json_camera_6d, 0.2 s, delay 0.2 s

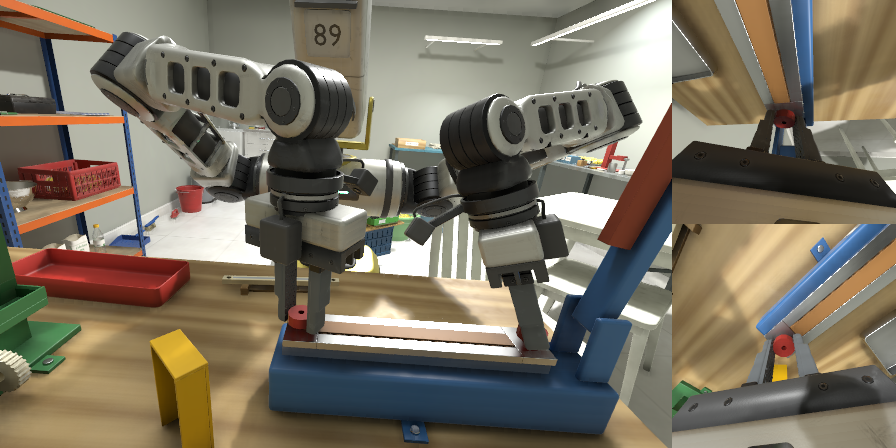R -37 95 339, -6 94 32, 86 22 -47, 27. L 208 109 338, 32 94 12, 42 -26 87, 27. Base. Camera 295, 7 -95 -32
{"right": {"position": [-0.037, 0.095, 0.339], "rotation": [0.510, -0.250, 0.823, 0.858, 0.216, -0.466], "gripper": 0.027}, "left": {"position": [0.208, 0.109, 0.338], "rotation": [-0.848, 0.224, 0.481, 0.424, -0.258, 0.868], "gripper": 0.027}, "base": [0.000, 0.000, 0.000]}

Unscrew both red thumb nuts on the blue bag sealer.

{"right": {"position": [-0.038, 0.095, 0.338], "rotation": [-0.347, -0.319, 0.882, 0.936, -0.061, 0.346], "gripper": 0.000}, "left": {"position": [0.206, 0.109, 0.335], "rotation": [-0.844, 0.471, -0.257, -0.431, -0.311, 0.847], "gripper": 0.000}, "base": [0.000, 0.000, 0.000]}
